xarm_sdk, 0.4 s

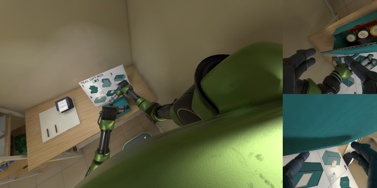R 564 -16 929, 3 72 -69, -41 64 65, 90, tips 0 -54 146, 12 53 147, -12 53 146. L 396 -32 1073, 18 -53 -83, 61 72 -32, 61, tips 0 40 146, 12 -38 147, -12 -38 146. Base. Camera 88 -33 1810, 40 -24 -89, -52 -86 0
right.set_servo_cartesian([564.2, -16.0, 929.1, 136.8, 18.3, -163.8])
right.set_gripper_position(604)
right.move_thumb(0.0, -53.9, 145.7)
right.move_index(11.5, 52.7, 146.8)
right.move_middle(-11.5, 53.0, 146.4)
left.set_servo_cartesian([395.6, -32.1, 1073.1, -158.6, 27.1, 149.6])
left.set_gripper_position(409)
left.move_thumb(0.0, 39.5, 145.6)
left.move_index(11.5, -38.2, 146.6)
left.move_middle(-11.5, -38.2, 146.4)
base.move(0.0, 0.0, 0.0)

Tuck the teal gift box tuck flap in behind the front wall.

right.set_servo_cartesian([561.3, -10.4, 926.5, 136.9, 17.6, -162.8])
right.set_gripper_position(607)
right.move_thumb(0.0, -53.7, 145.6)
right.move_index(11.5, 52.8, 146.8)
right.move_middle(-11.5, 52.8, 146.4)
left.set_servo_cartesian([399.4, -37.0, 1066.0, -159.3, 28.1, 149.1])
left.set_gripper_position(408)
left.move_index(11.5, -38.6, 146.6)
left.move_middle(-11.5, -38.3, 146.3)
